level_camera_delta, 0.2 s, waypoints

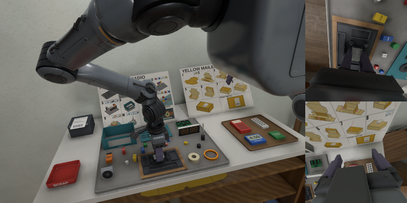R 420 343 909, -8 91 41, 98 0 18, 94. L -27 513 573, 0 100 0, -18 0 98, 27. Base. Camera 557, -4 42 91, 99 10 0

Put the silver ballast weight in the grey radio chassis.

R500500501 L500504500500500500473 B500500500
